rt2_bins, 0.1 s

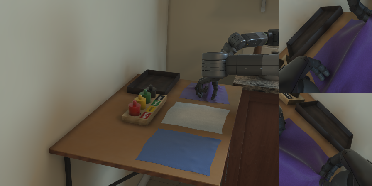R 441 -237 957, 1 0 -100, 98 20 1, 0, tips 15 42 122, 24 56 124, 6 56 124, -10 43 56, -22 42 51. L 423 -52 917, 0 0 -100, -98 20 0, 46, tips 15 -17 124, 24 -79 126, 6 -77 125, -10 -40 66, -21 -39 60. Base. Camera 119 1506 1531, 36 -86 -36, -92 -39 1

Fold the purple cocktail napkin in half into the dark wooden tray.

0 127 129 132 128 128 128 255 128 128 128 128 128 128 128 128 128 128 128 128 128 128 128 128 128 128 128 128 128 133 128 128 128 128 129 128 128 128 128 128 128 128 128 128 128 128 128 128
